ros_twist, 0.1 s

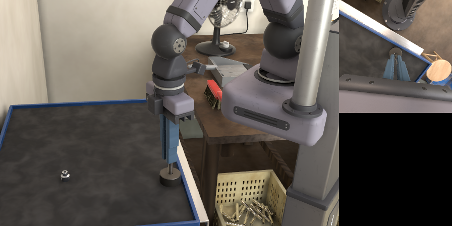R 160 356 73, -2 -3 -100, -91 41 0, 9. Camera -334 1076 634, 51 -73 -46, -81 -58 3

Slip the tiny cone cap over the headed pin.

twist: {linear: {x: 0.000, y: 0.000, z: 0.000}, angular: {x: 0.00, y: 0.00, z: 0.00}}
gripper: {position: 0.049}
